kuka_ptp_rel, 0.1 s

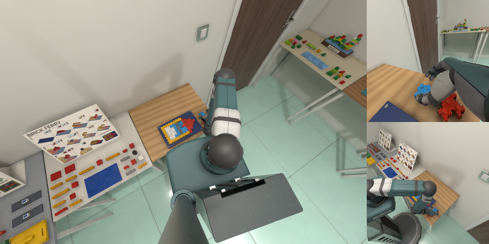R joints 25 89 117 -84 61, 448 -136 52, 69 26 -68, 36 -93 0, 53, tips 15 13 124, 21 80 126, 4 81 125. Torso joints 825. Base. Camera -2 157 994, 40 -11 -91, -27 -96 0

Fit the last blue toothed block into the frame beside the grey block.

PTP_REL {A1 -0.12, A2 -1.47, A3 0.59, A4 2.60, A5 -2.47}
GRIP(53.1)
